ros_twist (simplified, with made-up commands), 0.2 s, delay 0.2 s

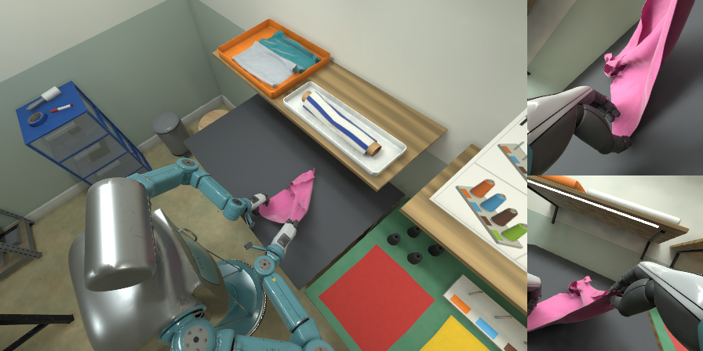R 459 -74 139, 41 42 -81, 89 0 46, 0, tips 14 51 120, 22 53 124, 4 58 126. L 438 98 15, 3 0 -100, -97 -25 -3, 41, tips 15 -19 124, 21 -75 125, 4 -75 126. Base. Camera 299 -342 1073, 20 47 -86, 80 -59 -13

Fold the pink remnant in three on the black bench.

right_twist: {linear: {x: -0.037, y: 0.038, z: 0.046}, angular: {x: 0.01, y: 0.06, z: 0.00}}
right_gripper: {position: 0.000}
right_thumb: {thumb_x: 0.000, thumb_y: 0.000, thumb_z: 0.000}
right_index: {index_x: 0.000, index_y: 0.000, index_z: 0.000}
right_middle: {middle_x: 0.000, middle_y: 0.000, middle_z: 0.000}
left_twist: {linear: {x: 0.000, y: 0.000, z: 0.000}, angular: {x: 0.00, y: 0.00, z: 0.00}}
left_gripper: {position: 0.041}
left_thumb: {thumb_x: 0.000, thumb_y: 0.000, thumb_z: 0.000}
left_index: {index_x: 0.000, index_y: 0.000, index_z: 0.000}
left_middle: {middle_x: 0.000, middle_y: 0.000, middle_z: 0.000}
cmd_vel: {linear: {x: 0.000, y: 0.000}, angular: {z: 0.00}}
